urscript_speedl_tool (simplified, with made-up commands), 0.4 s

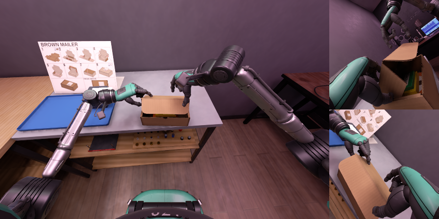R 56 298 332, -10 99 7, -48 -11 87, 47, tips 15 4 125, 15 89 125, 6 43 74, -10 40 66, -21 39 60. L -91 373 388, 67 70 24, -66 71 -23, 32, tips 15 -14 125, 15 -80 126, 6 -43 74, -10 -40 66, -22 -40 60. Base. Head 0 41. Camera 1285, 0 75 66, 100 0 0

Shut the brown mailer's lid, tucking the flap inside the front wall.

right: speedl(in_tool([0.143, 0.068, 0.078, 0.25, -0.12, 0.27]), a=5)
right: rq_move(130)
right: set_thumb([0.000, 0.000, 0.000])
right: set_index([0.000, 0.000, 0.000])
right: set_middle([0.000, 0.000, 0.000])
right: set_ring([0.000, 0.000, 0.000])
right: set_little([0.000, 0.000, 0.000])
left: speedl(in_tool([0.000, 0.000, 0.000, 0.00, 0.00, 0.00]), a=5)
left: rq_move(209)
left: set_thumb([0.000, 0.000, 0.000])
left: set_index([0.000, 0.000, -0.002])
left: set_middle([0.000, 0.000, 0.000])
left: set_ring([0.000, 0.000, 0.000])
left: set_little([0.000, 0.000, 0.000])
set_base([0.000, 0.000, 0.000])
set_head([0.00, 0.00])
